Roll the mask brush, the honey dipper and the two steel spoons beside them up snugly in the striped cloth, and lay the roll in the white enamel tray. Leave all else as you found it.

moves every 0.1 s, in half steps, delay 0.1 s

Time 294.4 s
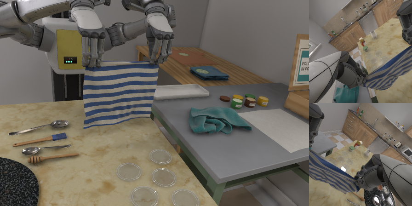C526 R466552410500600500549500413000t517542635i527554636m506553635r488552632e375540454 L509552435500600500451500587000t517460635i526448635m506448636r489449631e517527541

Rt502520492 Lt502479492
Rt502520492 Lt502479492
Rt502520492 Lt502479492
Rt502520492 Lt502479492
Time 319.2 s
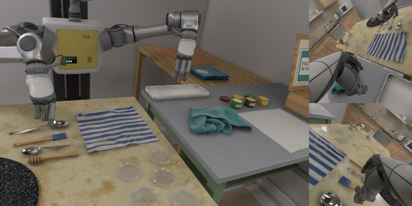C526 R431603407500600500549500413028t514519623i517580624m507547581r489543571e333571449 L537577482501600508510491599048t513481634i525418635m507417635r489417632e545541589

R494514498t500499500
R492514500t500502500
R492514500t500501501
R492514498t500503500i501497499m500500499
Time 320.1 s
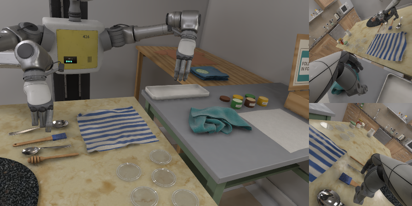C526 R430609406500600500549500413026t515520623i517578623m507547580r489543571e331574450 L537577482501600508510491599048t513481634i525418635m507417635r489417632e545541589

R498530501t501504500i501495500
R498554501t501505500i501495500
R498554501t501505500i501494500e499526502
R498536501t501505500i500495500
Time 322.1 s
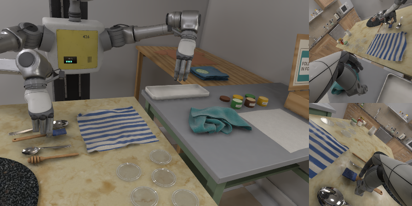C526 R430613406500600500549500413002t517537623i519563624m507547573r489543565e330576450 L537577482501600509510491599048t513481634i525418635m507417635r489417632e545541589

R544444537
R569472552500502500500t501509497m500501497r500501498e566484487
R582490562500504500500
R589500570500504500500
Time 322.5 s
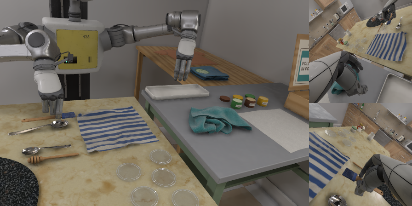C526 R438601413500600500549500413002t517537623i519563624m507547570r489544562e338570448 L537577482501600509510491599048t513481634i525418635m507417635r489417632e545541589

R591500571t501509497m500501499r500502499
R589502570500504500500
R589500570
R589502570500504500500t501509497e601498511
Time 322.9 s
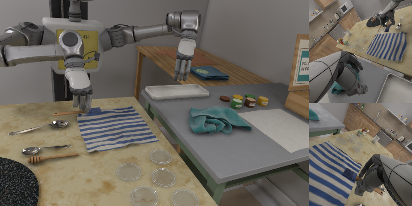C526 R457601427500600500546500411003t517536623i519563624m507549568r489547561e357571447 L537577482501600509510491599048t513481634i525418635m507417635r489417632e545541589

R585504567t501509497e595498516
R573518559498502499500t501509497e580510518
R554538544t501509497e558524516
R530560525501502498500t501509497e530536510
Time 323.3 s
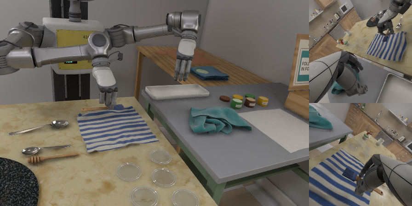C526 R474603440499600500544500410003t517536623i519563624m507549568r489547560e376571450 L538577482501600508510491599048t513481634i525418635m507417635r489417632e545541589

R510576509t501509497e511544505
R498564501t500509497
R496542501t500509497
R498520501t500509497
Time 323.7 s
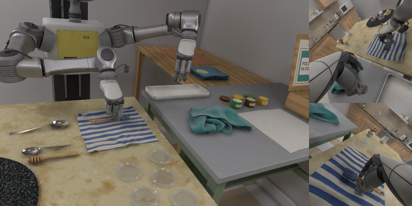C526 R479617443500600500543500410003t517536623i519563624m507549568r489547560e379579452 L537577482501600509510491599048t513481634i525418635m507417635r489417632e545541589

Rt500509497
Rt500509496
Rt500509496
Rt500509497
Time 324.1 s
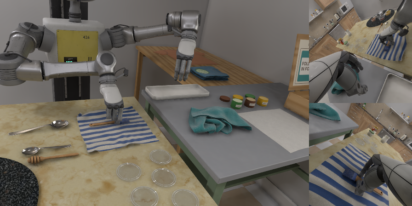C526 R479620443500600500544500410003t517536623i519563624m507549568r489547560e379580452 L538577482501600508510492599048t513481634i525418635m507417635r489417632e545541589

Rt500509497
R498496501t500509497
R496496501t500509497
Rt500509497
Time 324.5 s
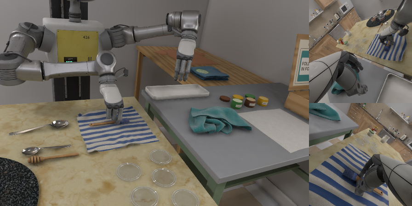C526 R479619443500600500544500410003t517536623i519563624m507549568r489547560e379580452 L538577482501600508510492599048t513481634i525418635m507417635r489417632e545541589

Rt500509497
Rt500509497
Rt500509497
Rt500505498i501496498
R498496499t500500499i500500501
Rt500499500i500501500
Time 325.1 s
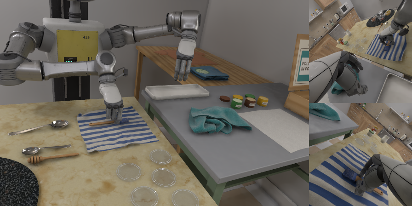C526 R478619443500600500544500410003t517536623i519563624m507549568r489547560e379580452 L538577482501600508510492599048t513481634i525418635m507417635r489417632e545541589

hold
R498498501t500498500i500503499m500500501r500499501
Rt499495500i499506500m500499506r500498505
Rt499492500i499508500r500499506
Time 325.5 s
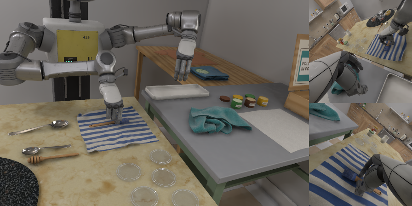C526 R478619443500600500544500410005t517535623i519564624m507549568r489547561e379580452 L538577482501600508510492599048t513481634i525418635m507417635r489417632e545541589

Rt499492500i499509500m500500506r500499506
Rt499495500m500500506r500499505
Rm500499506r500498504
Rr500499503
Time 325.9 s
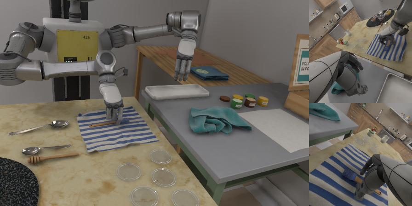C526 R478619443500600500544500410017t516528622i518573624m507548575r489545567e379580452 L538577482501600508510492599048t513481634i525418635m507417635r489417632e545541589

hold
Rr500500501
R498496501
R498494501
R498492501
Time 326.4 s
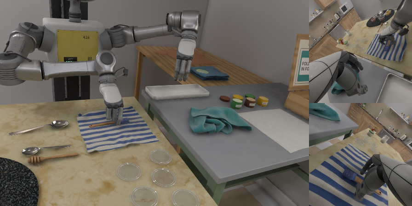C526 R478619443500600500544500410018t516527622i518575624m507547580r489543571e379580452 L538577482501600508510492599048t513481634i525418635m507417635r489417632e545541589

R496474499
R496442499
R479428494
R452442485500498500500
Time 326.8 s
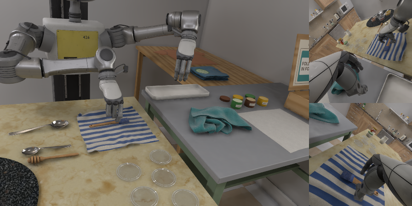C526 R478613443500600500544500410018t516527622i518575624m507547580r489543571e379577451 L538577482501600509510491599048t513481634i525418635m507417635r489417632e545541589

R425466471500498500500e430482483
R405486461500496500500e405492482
R393496458500496500500e396500486
R389502459e390506493
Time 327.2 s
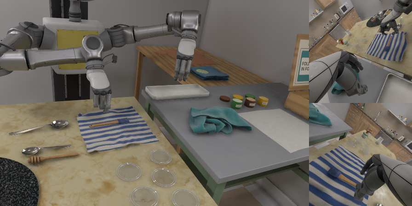C526 R465605438501600500545499411018t516527622i518575624m507547580r489543571e366573448 L537577482501600508510492599048t513481634i525418635m507417635r489417632e545541589

R389500459502496501500e390504499
R389498457e391498505
R391502458500496500500e391494512
R395502459500496500500
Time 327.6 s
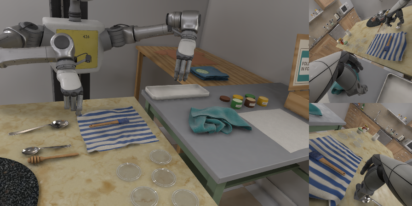C526 R445605430501600500547500412018t516527622i518575624m507547580r489543571e342573448 L537577482501600508510492599048t513481634i525418635m507417635r489417632e545541589

R410506467
R430514475
R457518484
R481510493499500502500
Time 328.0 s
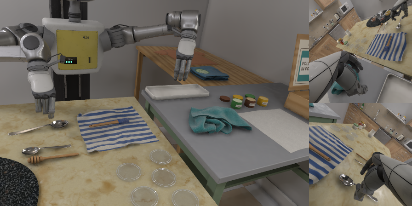C526 R425607423501600500549500413018t516527622i518575624m507547580r489543571e322572452 L537576482501600508510492599048t513481634i525418635m507417635r489417632e545541589

hold
hold
hold
hold
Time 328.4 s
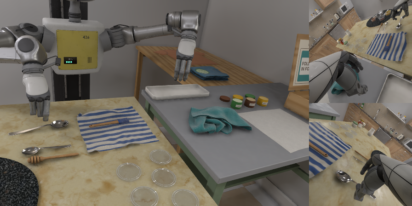C526 R421609421500600500549500413018t516527622i518575624m507547580r489543571e320573453 L537577482501600509510491599048t513481634i525418635m507417635r489417632e545541589

hold
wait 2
R501522502500496500500t500504500i500496500
R501542502500494500500t501505500i500494500
R500544500t501505500
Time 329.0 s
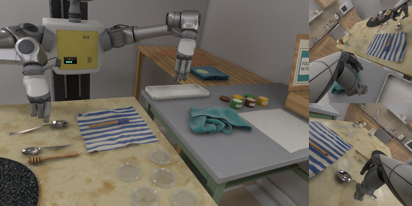C526 R422612421500600500551500414016t516528623i518573624m507547580r489543571e320574453 L537577482501600508510492599048t513481634i525418635m507417635r489417632e545541589

R498530499t501505500i501494500
R498518501t501505500i501494500
R499508502t501506500i501494500
R499502502t501505500i501494500
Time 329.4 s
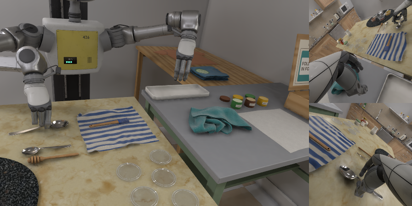C526 R422618421500600500552500414006t517535623i519566624m507547580r489543571e320578453 L537577482501600508510491599048t513481634i525418635m507417635r489417632e545541589

Rt501505500i501494500
Rt501505500i500494500
Rt501505500i500494499
Rt500501500i500498499
